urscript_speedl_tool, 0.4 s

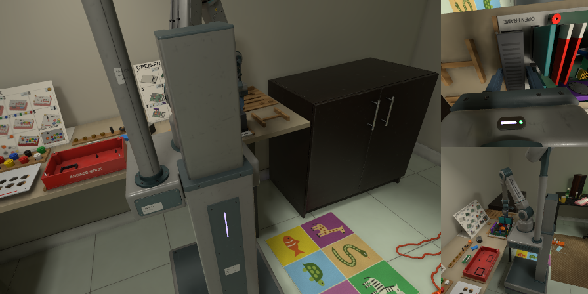R 16 467 1043, 0 100 0, -94 0 -33, 50. Base. Camera 544, -6 52 85, 99 11 0

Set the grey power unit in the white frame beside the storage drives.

speedl(in_tool([-0.001, 0.001, -0.013, 0.00, 0.00, 0.00]), a=5)
rq_move(142)
set_base([0.000, 0.000, 0.000])
